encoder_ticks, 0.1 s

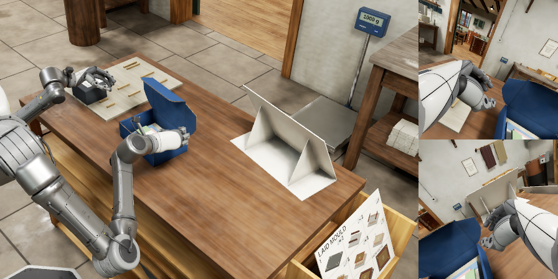R joints 15 41 -35 129 -12 -63 125, 619 -188 203, 62 63 -47, 73 -67 8, 27, tips 15 29 135, 25 72 135, 6 72 135, -11 73 131. L joints 5 20 -14 130 0 -60 87, 613 224 197, 61 -62 -50, -76 -63 -14, 27, tips 15 -29 135, 24 -72 136, 6 -72 135, -12 -73 131. Torso joints 798. Base. Camera -164 -1187 1189, 54 56 -63, 75 -67 5
2213,2512,1645,3513,1915,1333,3468,27,15,29,135,25,72,135,6,72,135,-11,73,131,2110,2281,1893,3529,2048,1364,3035,27,15,-29,135,24,-72,136,6,-72,135,-12,-73,131,798,0,0,2048

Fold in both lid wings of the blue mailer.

2213,2512,1645,3512,1915,1334,3468,27,15,29,135,25,72,136,6,72,135,-11,72,131,2110,2270,1897,3529,2044,1361,3024,27,15,-29,135,24,-72,136,6,-72,135,-12,-73,131,799,0,0,2048
